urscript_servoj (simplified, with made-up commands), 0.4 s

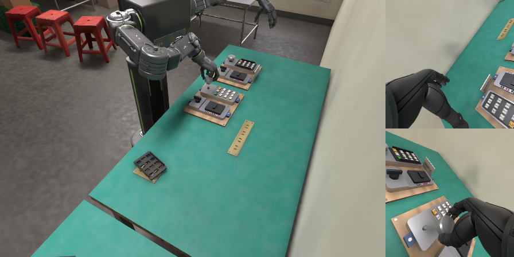R joints 89 17 -105 134 41 -77 90, 331 64 112, 0 0 -100, 80 60 0, 36, tips 13 15 104, 20 63 105, 5 64 105, -9 35 47, -18 35 43. L joints -64 63 91 127 89 -80 10, 328 466 264, 0 0 -100, -100 0 0, 81, tips 13 10 103, 18 -89 104, 3 -90 105, -11 -90 102, -24 -88 86. Torso joints 697. Base. Camera 985 -664 763, -51 48 -72, 69 73 0
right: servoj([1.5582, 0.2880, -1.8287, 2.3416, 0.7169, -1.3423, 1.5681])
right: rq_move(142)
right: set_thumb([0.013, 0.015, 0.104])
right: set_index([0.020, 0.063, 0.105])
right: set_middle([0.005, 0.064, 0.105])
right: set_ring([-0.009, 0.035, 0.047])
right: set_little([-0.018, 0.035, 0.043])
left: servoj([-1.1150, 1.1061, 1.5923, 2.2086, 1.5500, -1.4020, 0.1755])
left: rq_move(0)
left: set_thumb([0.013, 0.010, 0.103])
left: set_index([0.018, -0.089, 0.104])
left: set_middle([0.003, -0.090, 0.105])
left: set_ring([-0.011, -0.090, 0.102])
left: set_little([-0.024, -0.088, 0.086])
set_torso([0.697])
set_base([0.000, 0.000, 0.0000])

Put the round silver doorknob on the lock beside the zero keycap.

right: servoj([1.6211, 0.1429, -1.9742, 2.2967, 0.6590, -1.2884, 1.7515])
right: rq_move(189)
right: set_thumb([0.015, 0.036, 0.099])
right: set_index([0.019, 0.051, 0.103])
right: set_middle([0.005, 0.053, 0.102])
right: set_ring([-0.008, 0.035, 0.047])
left: servoj([-1.1141, 1.1080, 1.5954, 2.2098, 1.5518, -1.4051, 0.1785])
set_torso([0.696])
set_base([0.000, 0.000, 0.0003])
